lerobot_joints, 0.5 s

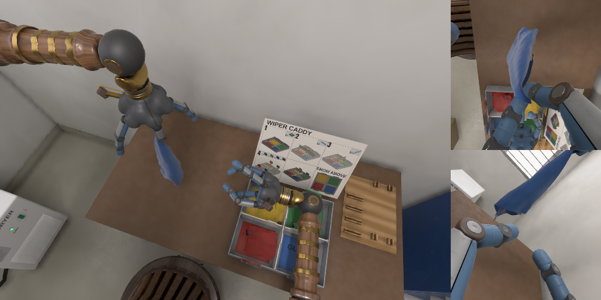R joints 86 32 -91 90 122 -85 0, 556 -180 300, 0 100 0, 100 0 0, 34, tips 0 -27 179, 146 0 158, 0 27 179, -146 0 157. L joints 33 91 -82 118 95 -97 -46, 555 43 498, 0 0 -100, 66 75 0, 0, tips 0 9 179, 115 0 177, -1 -7 178, -116 0 177. Torso joints 590. Base. Camera 257 -259 1090, 45 15 -88, 31 -95 0
{"right_j1.pos": 85.7, "right_j2.pos": 32.5, "right_j3.pos": -90.9, "right_j4.pos": 90.4, "right_j5.pos": 122.2, "right_j6.pos": -84.8, "right_j7.pos": -0.4, "right_grip.pos": 18, "right_thumb_x.pos": 0.0, "right_thumb_y.pos": -26.8, "right_thumb_z.pos": 178.9, "right_index_x.pos": 145.8, "right_index_y.pos": -0.4, "right_index_z.pos": 157.8, "right_middle_x.pos": -0.1, "right_middle_y.pos": 27.1, "right_middle_z.pos": 178.7, "right_ring_x.pos": -146.0, "right_ring_y.pos": 0.0, "right_ring_z.pos": 157.4, "left_j1.pos": 32.8, "left_j2.pos": 91.3, "left_j3.pos": -82.1, "left_j4.pos": 118.4, "left_j5.pos": 94.7, "left_j6.pos": -96.5, "left_j7.pos": -45.7, "left_grip.pos": 0, "left_thumb_x.pos": 0.0, "left_thumb_y.pos": 9.0, "left_thumb_z.pos": 179.4, "left_index_x.pos": 115.4, "left_index_y.pos": -0.1, "left_index_z.pos": 177.0, "left_middle_x.pos": -1.0, "left_middle_y.pos": -7.0, "left_middle_z.pos": 178.1, "left_ring_x.pos": -115.6, "left_ring_y.pos": 0.0, "left_ring_z.pos": 176.9, "t1.pos": 590.1, "forward.pos": 0.0, "left.pos": 0.0, "turn_left.pos": 0.0}

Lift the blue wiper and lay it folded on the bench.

{"right_j1.pos": 84.8, "right_j2.pos": 31.1, "right_j3.pos": -90.7, "right_j4.pos": 89.6, "right_j5.pos": 122.4, "right_j6.pos": -84.6, "right_j7.pos": -0.9, "right_grip.pos": 5, "right_thumb_x.pos": 0.0, "right_thumb_y.pos": -18.4, "right_thumb_z.pos": 174.9, "right_index_x.pos": 143.3, "right_index_y.pos": -0.4, "right_index_z.pos": 159.8, "right_middle_x.pos": -0.1, "right_middle_y.pos": 15.4, "right_middle_z.pos": 173.3, "right_ring_x.pos": -142.5, "right_ring_y.pos": 0.0, "right_ring_z.pos": 160.4, "left_j1.pos": 32.8, "left_j2.pos": 91.2, "left_j3.pos": -81.5, "left_j4.pos": 118.5, "left_j5.pos": 94.9, "left_j6.pos": -97.1, "left_j7.pos": -50.9, "left_grip.pos": 0, "left_thumb_x.pos": 0.0, "left_thumb_y.pos": -22.0, "left_thumb_z.pos": 156.5, "left_index_x.pos": 115.3, "left_index_y.pos": 0.0, "left_index_z.pos": 177.5, "left_middle_x.pos": 0.5, "left_middle_y.pos": 32.7, "left_middle_z.pos": 144.4, "left_ring_x.pos": -115.6, "left_ring_y.pos": 0.0, "left_ring_z.pos": 176.9, "t1.pos": 590.1, "forward.pos": 0.0, "left.pos": -0.1, "turn_left.pos": 0.0}
